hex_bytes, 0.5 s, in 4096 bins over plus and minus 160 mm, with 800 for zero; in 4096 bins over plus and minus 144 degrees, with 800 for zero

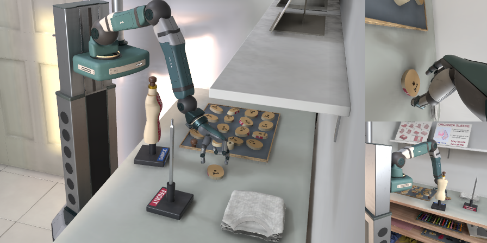R 144 813 1425, -3 79 -61, 100 -1 -7, 47, tips 15 4 125, 15 89 125, 7 43 74. Base. Camera 861, 1 42 91, 100 -3 0

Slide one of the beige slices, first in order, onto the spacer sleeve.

7E783886C8017F57FE81E800800800800800800800800800800800800
